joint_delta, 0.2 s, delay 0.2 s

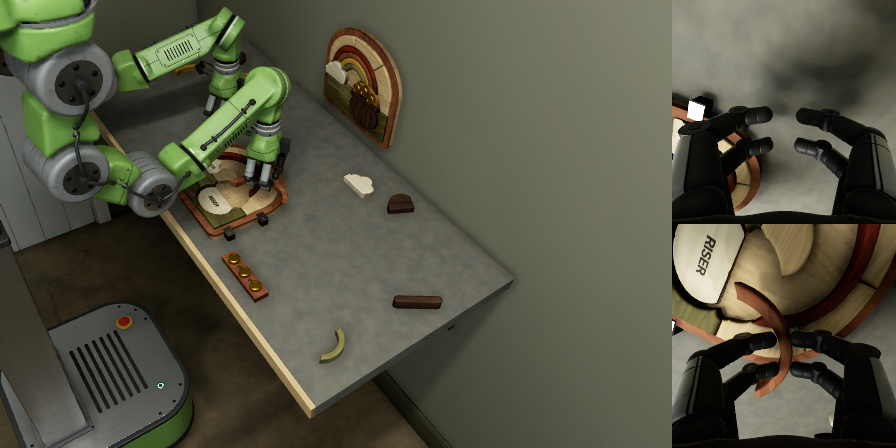R joints -8 -10 44 81 114 155 87, 466 -147 50, 0 0 -100, 82 57 0, 11, tips 18 -14 130, 18 13 131, -18 14 130, -18 -13 131. L joints -12 0 43 67 126 141 -18, 513 105 40, 0 -1 -100, 91 41 0, 22, tips 18 19 131, 18 -19 131, -18 -19 131, -18 19 131. Torso joints 762. Base. Camera -87 -1004 984, 47 51 -72, 80 -59 10

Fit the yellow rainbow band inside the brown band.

R391551464481524474952489t500506496i500491496m500490495r500511493 L649521505467502495518501t500500500i500500500m500500500r500500500 T498 B500500500
